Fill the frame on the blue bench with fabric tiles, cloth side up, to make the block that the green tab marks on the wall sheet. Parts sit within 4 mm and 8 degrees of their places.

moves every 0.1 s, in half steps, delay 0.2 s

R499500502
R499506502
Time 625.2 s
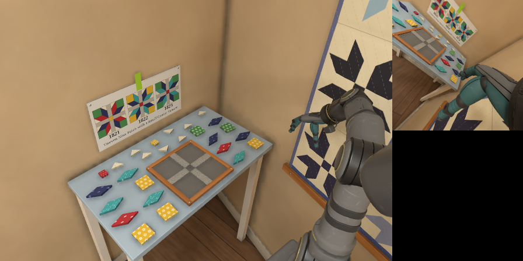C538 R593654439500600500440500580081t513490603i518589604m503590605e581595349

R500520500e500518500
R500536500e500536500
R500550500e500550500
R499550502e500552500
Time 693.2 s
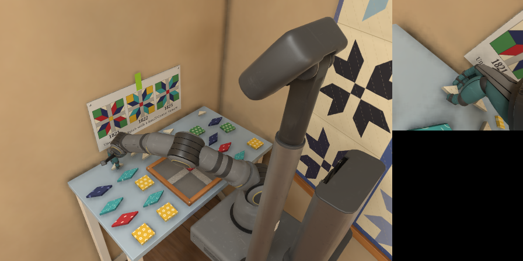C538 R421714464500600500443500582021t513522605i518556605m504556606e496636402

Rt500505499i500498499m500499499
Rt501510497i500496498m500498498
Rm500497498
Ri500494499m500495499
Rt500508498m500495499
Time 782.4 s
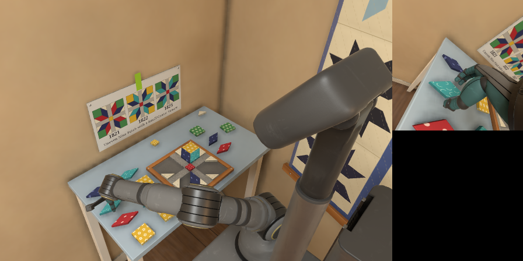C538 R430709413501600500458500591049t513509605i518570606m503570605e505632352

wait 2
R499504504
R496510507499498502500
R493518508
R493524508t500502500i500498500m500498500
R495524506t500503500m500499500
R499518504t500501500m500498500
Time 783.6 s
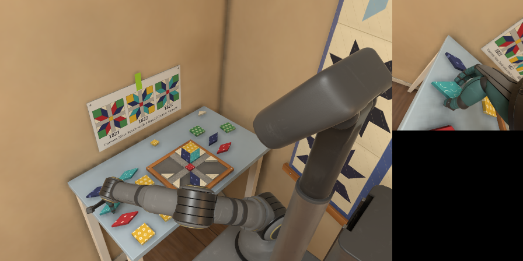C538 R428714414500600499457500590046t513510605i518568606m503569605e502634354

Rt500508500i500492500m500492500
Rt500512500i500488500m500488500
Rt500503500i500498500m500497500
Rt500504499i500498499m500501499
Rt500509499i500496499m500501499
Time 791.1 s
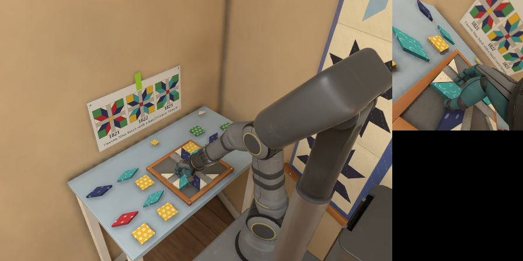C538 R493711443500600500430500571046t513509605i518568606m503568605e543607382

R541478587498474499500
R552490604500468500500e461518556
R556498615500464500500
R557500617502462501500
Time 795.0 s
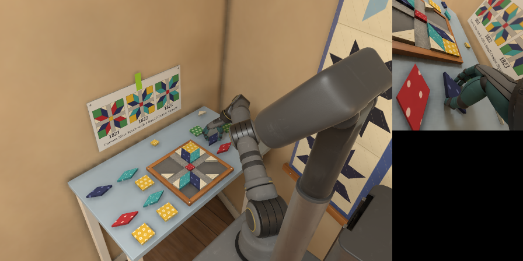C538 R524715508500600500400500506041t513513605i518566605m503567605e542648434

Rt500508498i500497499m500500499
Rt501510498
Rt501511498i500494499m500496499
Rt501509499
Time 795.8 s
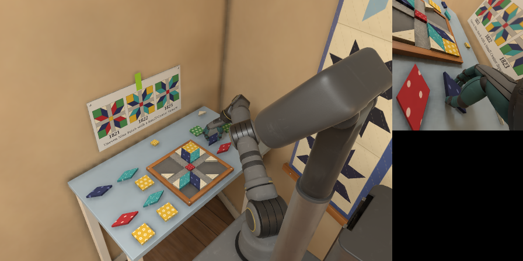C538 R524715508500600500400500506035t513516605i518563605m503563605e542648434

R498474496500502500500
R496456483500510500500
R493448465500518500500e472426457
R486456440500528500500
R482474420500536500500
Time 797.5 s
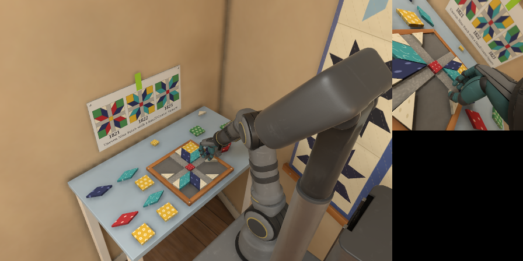C538 R515706467500600500425500567017t513527603i518555605m503557605e541609392

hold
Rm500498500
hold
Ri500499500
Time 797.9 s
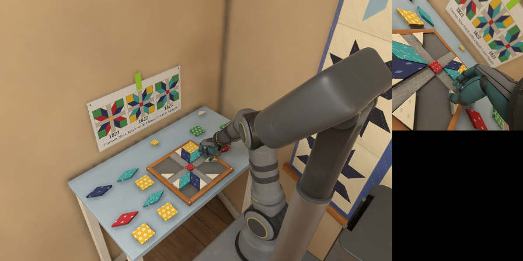C538 R515706467500600500426500567020t513523604i518556605m503555605e541609392

R500498503t500496500i500503500m500504500
R500490503t500491500i500509500m500510500
R505482510t500486500i500515500m500515500
R512476529500496500500t500487500i500513500m500513500
R523478552500492500500
R533486574500488500500t500496500
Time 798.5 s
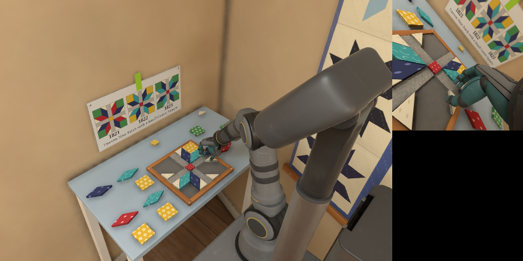C538 R515704467500600500425500567036t513515605i518564605m503564605e542609391

R538494584500486500500
R536498580500486500500
R531500565500490500500
R521500545500494500500
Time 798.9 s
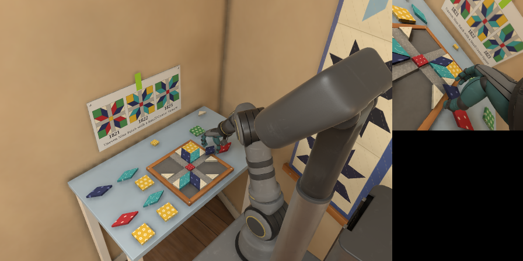C538 R521701479500600500421500562052t512507605i518571605m503572605e538612399

R515500529500496500500
hold
R502498507
hold
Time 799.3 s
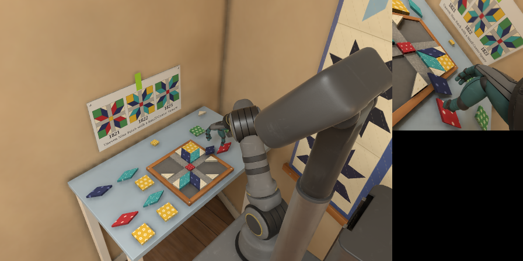C538 R525702488501600499418501558052t512507605i518571605m503572605e537617408

hold
R500500500
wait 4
R500500500500496503500t500502500i500499500
R498500499499492504500t500501500m500499500
R497502497498484509500
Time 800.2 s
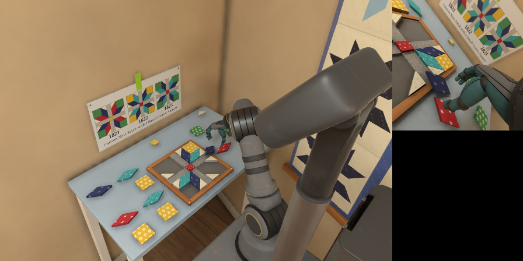C538 R525701489501600500418501557052t512507605i518571605m503572605e537618408

R494504498497478513500
R494508495493470517500
R494510495491466519500
R491510495490462520500
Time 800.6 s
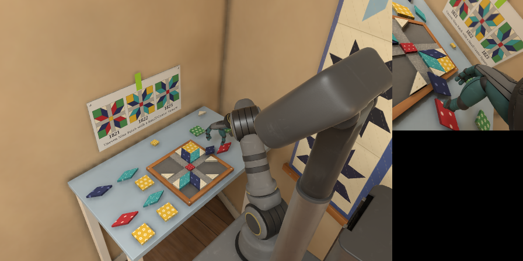C538 R525702488496600499414497550050t512508605i518571605m503571605e538619411

R491510495490462521500
R491510495489462519500
R493510496487464518500
R493508496488470514500
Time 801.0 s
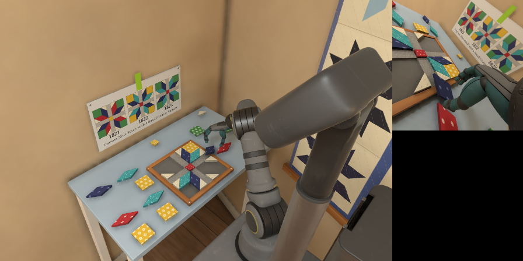C538 R523703487485598491405489530050t512508605i518571605m503571605e541625419

R494508498489476512500
R495506496493482508500
R497506497495488506500
hold
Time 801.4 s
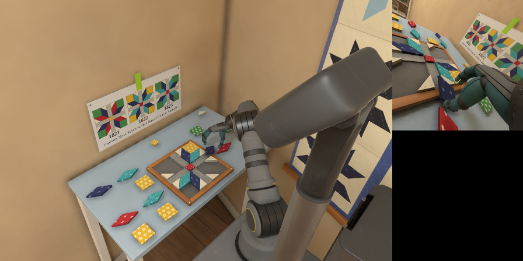C538 R521705486479596480403481512050t512508605i518571605m503571605e543633426

R499502502499498502500
hold
hold
hold
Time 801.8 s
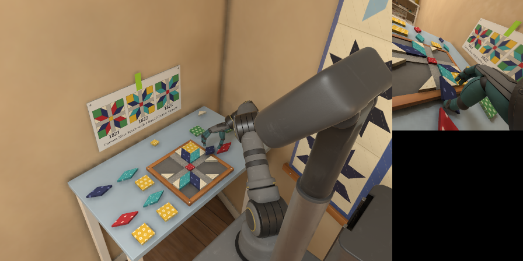C538 R521706486478595477403479507050t512508605i518571605m503571605e544636428

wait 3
R495508496
R492518493498500499500t500503500i500498500m500497500
R492524493t500504500i500497500m500499500
R495524496t500502500i500498500m500498500e490512505
R498516499t500503500i500497500
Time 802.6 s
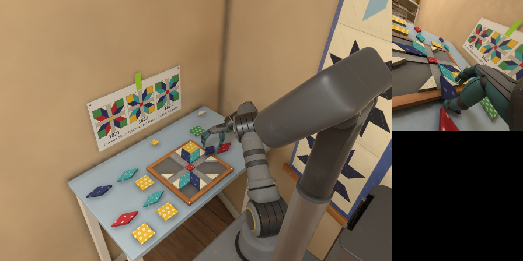C538 R520707485478595477403479507050t512508605i518570605m503570605e543636428

R500508500t501500500i500500501
Rt500499500
Rt500502500i500497500m500497500
Rt500508500i500491500m500492500
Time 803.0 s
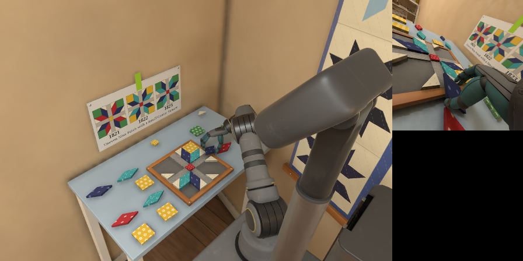C538 R520710485478595476402479507044t513511605i518567605m503569605e542637429

Rt500512500i500488500m500488500
Rt500501500i500498500m500499500
Rt500504499i500498499
Rt501508498i500497498m500501499
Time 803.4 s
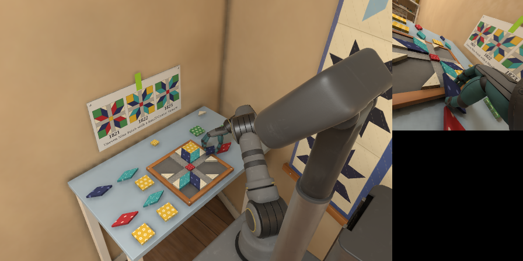C538 R520710485478595476402479507035t513514605i518562606m503562606e542638429

Rm500499499
Rt501509499i500493499m500496499
Rt500508499
hold
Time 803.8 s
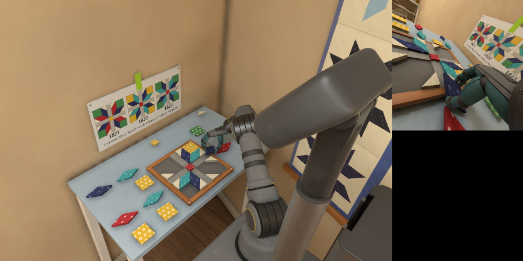C538 R520711485478595476402479507036t513516604i518563605m503564605e542638429

hold
R500490500
R498478499
R497464492503508497500
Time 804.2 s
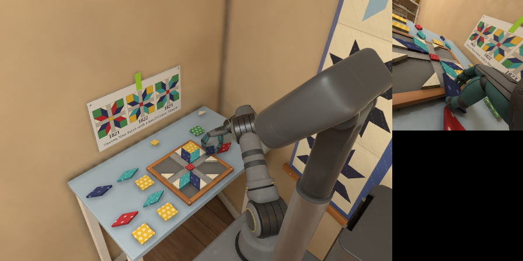C538 R520710485478595476402479507035t513515604i518562605m503563605e542638429

R495458482505516494500
R492468472508528491500
R491482465509534489500
R490494462511536488500
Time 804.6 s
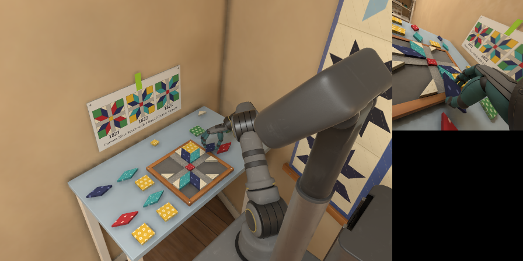C538 R519705483479596480403481513035t513515604i518562605m503563605e542632425

R490496460509536487500
R490498460508538485500
R490498460508538485500
R487500460506538484500
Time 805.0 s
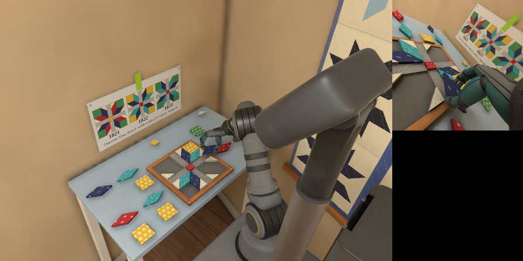C538 R518703477483598490407487534035t513515604i518562605m503563605e540620412

R489500461506538484500
R489500461505538483500
R489502464503536484500
R489508470502530486500
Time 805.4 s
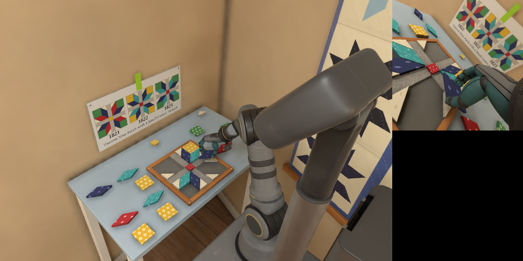C538 R516703470490600497417493555035t513515604i518562605m503563605e541612399

R491514476502524489500
R495520485501516493500t502509499i499494499m500498500
R497520492500510494500
R500514497500504497500
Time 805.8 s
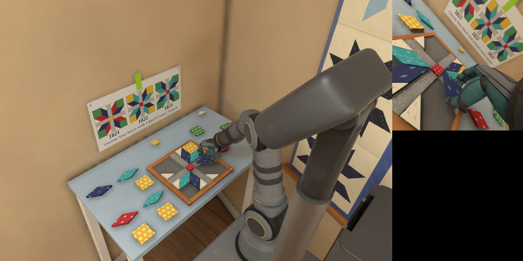C538 R514705464499600500428499569035t513515604i518562605m503563605e544608390

R500508500
hold
hold
hold
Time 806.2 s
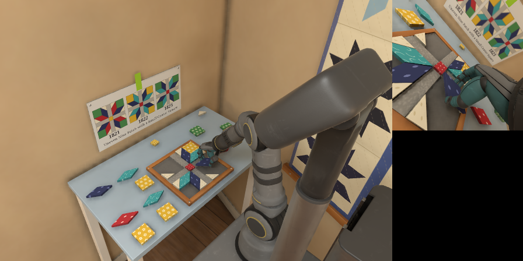C538 R514708463500600500430500571035t514515605i517562605m503563605e544608389

hold
Rt500509499
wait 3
R499504502500498500500
R499506502
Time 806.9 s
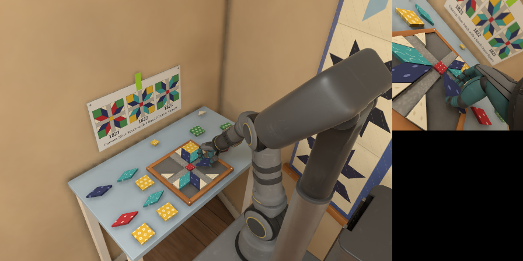C538 R514708463500600500430500571035t513515605i517562605m503563605e544608390

R500508503
R500508503
R499508502
R499508502
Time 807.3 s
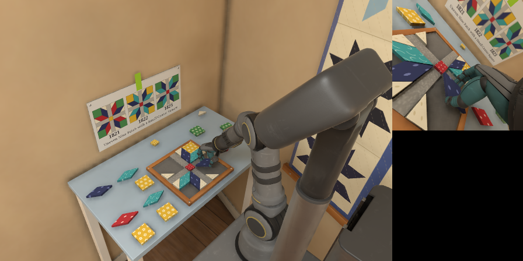C538 R514709464500600500429500571035t513515605i517562605m503563605e543608390

R500508503
R503508505
R502506507
R502504504t499509498
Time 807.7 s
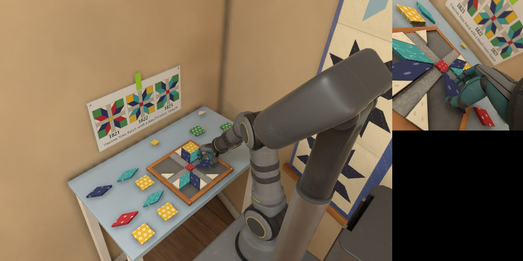C538 R514710464500600500429500571035t513515605i517562605m503563605e542609392

R499504502
R500504500t500504500i500497500m500499500
Rt501500500i500500501m500499500
Rt501499500i500501500m500501500
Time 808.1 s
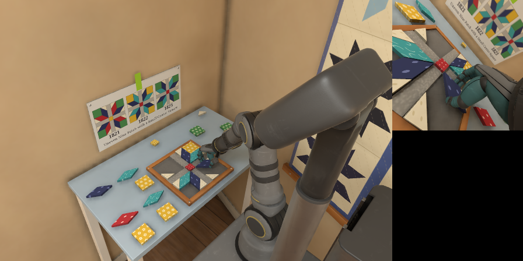C538 R514711464500600500429500571035t512515604i517562605m503563605e542609393

Rt501499500i500502500m500502500
Rt500498500i500503499m500503500
Rt500497500i500503500m500503500
Rt500496500i500504500m500503500
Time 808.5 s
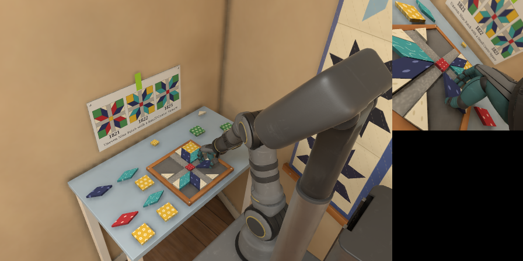C538 R514711464500600500429500571039t513513605i518564606m503565606e542609393

Rt500498500
hold
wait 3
R499488502
R494478500t500498500i500502500m500502500
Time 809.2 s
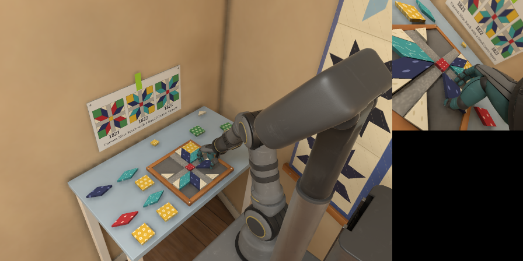C538 R514711464500600500429500571046t513510605i518569606m503568606e542609393

R473468492500498500500
R445466481500496500500m500502500
R414476470500494500500
R394488463500492500500
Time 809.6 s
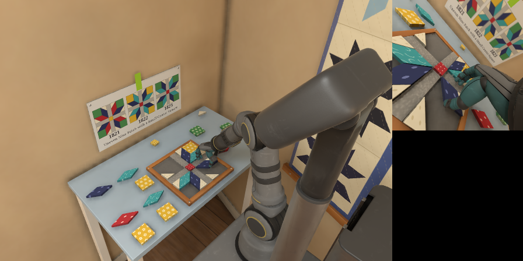C538 R512708464500600500429500570049t513509605i518570606m503570605e543609391

R382496458500492500500
R380500458500492500500
R380500458499492502500
R380500458499492502500e445512489
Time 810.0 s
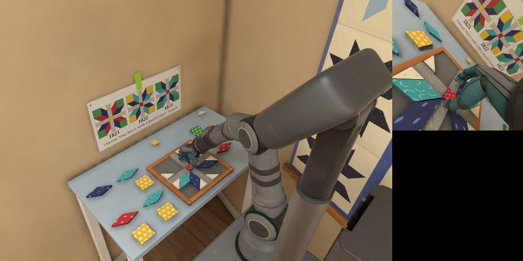C538 R493705457500600500426500567049t513508605i518570606m503570605e541608388

R380498458
R379498456500494500500
R381498457502492501500
R381498457502492501500
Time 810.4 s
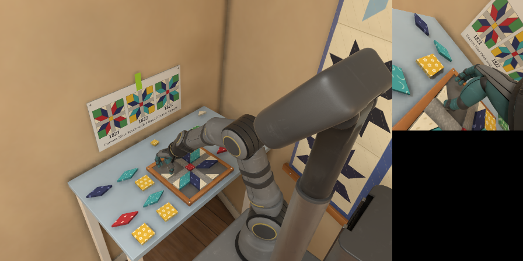C538 R471705450500600499423501564049t513508605i518570606m503570605e531610386

R380498458502492501500
R380498458500492500500
R380500458499492502500
R382500458499492502500
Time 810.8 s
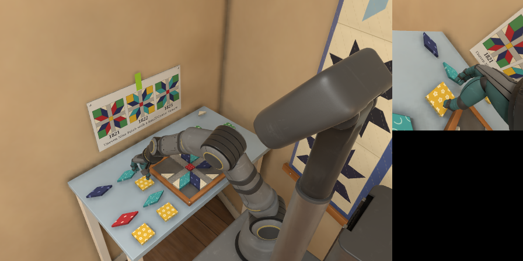C538 R449705442501600500420500560049t513508605i518570606m503570605e519615382

R384500459500494503500
R388502461502494501500
R403508465502494501500e446562482
R423514472e455556490
